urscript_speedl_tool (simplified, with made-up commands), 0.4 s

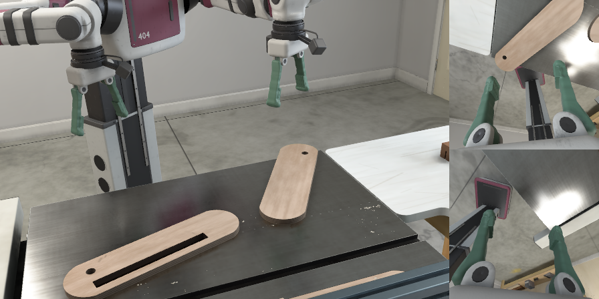R -281 372 937, 0 100 0, -63 0 -78, 100. L 115 352 984, 0 100 0, -63 0 -78, 100. Camera 542, -3 44 90, 100 6 0

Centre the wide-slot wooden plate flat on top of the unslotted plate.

right: speedl(in_tool([0.001, 0.000, 0.083, 0.00, 0.00, 0.00]), a=5)
right: rq_move(0)
left: speedl(in_tool([-0.002, 0.001, 0.081, 0.00, 0.00, 0.00]), a=5)
left: rq_move(0)
